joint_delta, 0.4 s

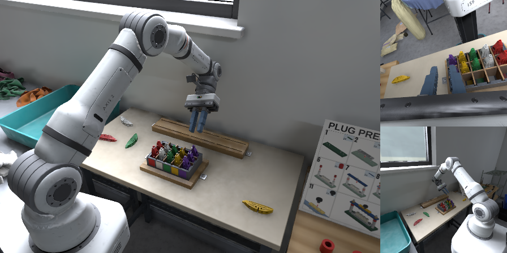R joints 18 49 81 -17 103 6, 480 -206 160, -82 -2 -57, 19 93 -31, 20. Torso joints 533. Base. Camera -243 -420 688, 78 25 -57, 31 -95 0

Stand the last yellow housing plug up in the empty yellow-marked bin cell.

R541385635448305733509 B500500500
